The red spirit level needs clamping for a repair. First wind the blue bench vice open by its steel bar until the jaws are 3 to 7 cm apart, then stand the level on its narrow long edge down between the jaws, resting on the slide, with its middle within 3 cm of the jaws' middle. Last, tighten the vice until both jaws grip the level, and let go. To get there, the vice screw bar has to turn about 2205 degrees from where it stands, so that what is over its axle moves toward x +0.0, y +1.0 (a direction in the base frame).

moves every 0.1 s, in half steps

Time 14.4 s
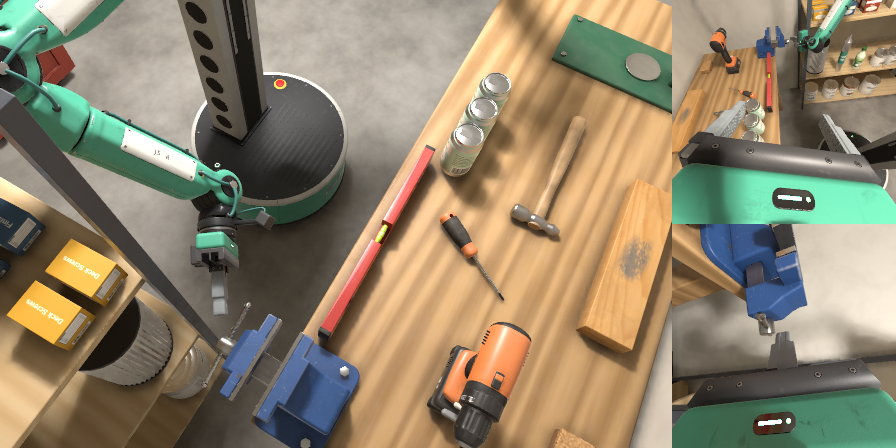C566 R459715303510514402491402485000e392638364 L564646454459552425424526560110e588688556

R493488552515500492500
R499490544535500484500
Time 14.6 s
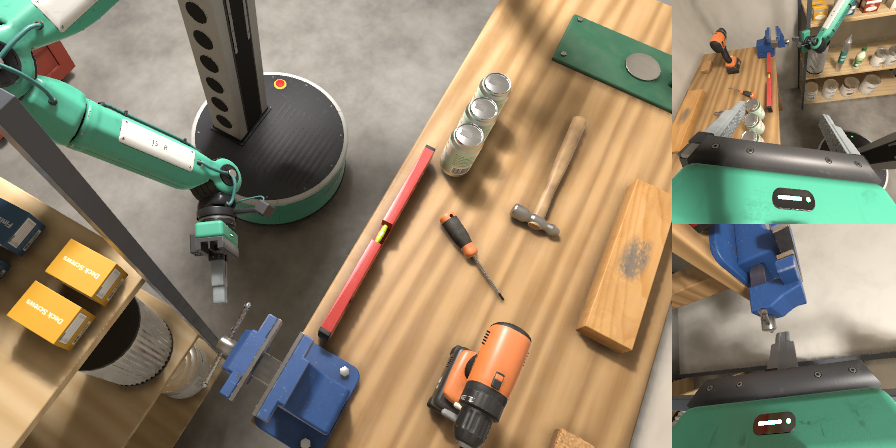C566 R459714308510518402489402480000e390636365 L564646454459552425424526560110e588688556

R505492533548500478500e456458531
R505492531553500474500e451460539
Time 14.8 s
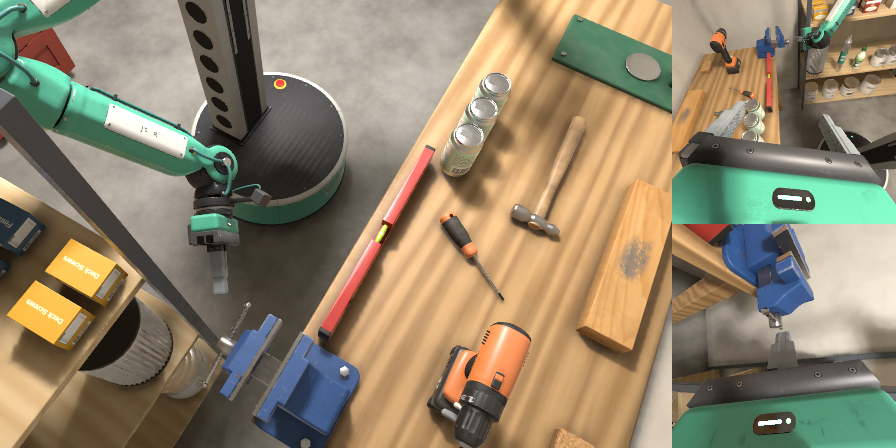C566 R459713312512534407482408464000e386631368 L564646454459552425424526560110e588688556

R507492534554502470500e453458539
R509490534552502468500e459460538
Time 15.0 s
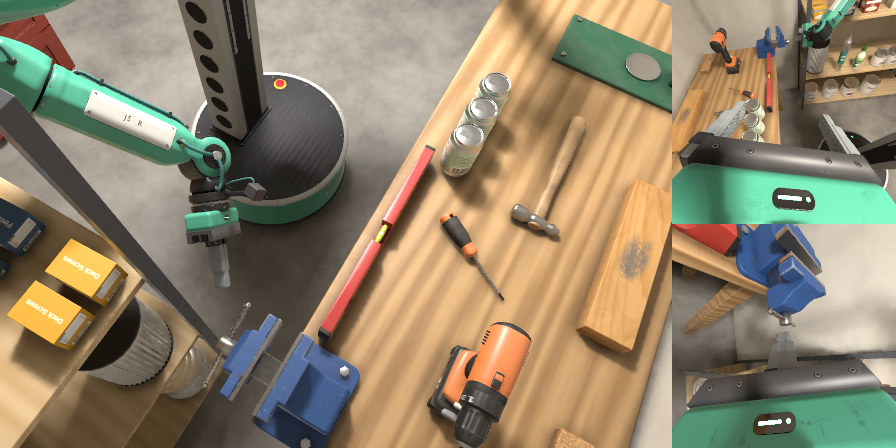C566 R460713315516550415472419448000e381627372 L564646454459552425424526560110e588688556

R511490534547502463500
R513490535543502459500
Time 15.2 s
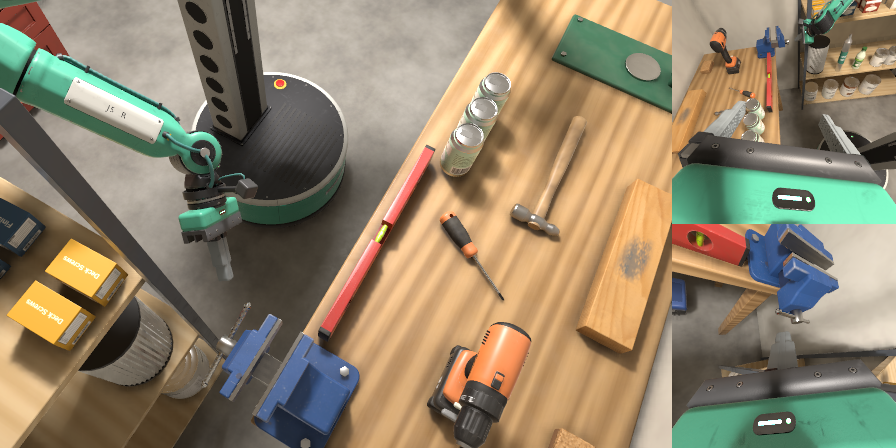C566 R461712318522561424462434436000e377623376 L564646454459552425424526560110e588689556

R516490535538504454500
R521490532531506448500
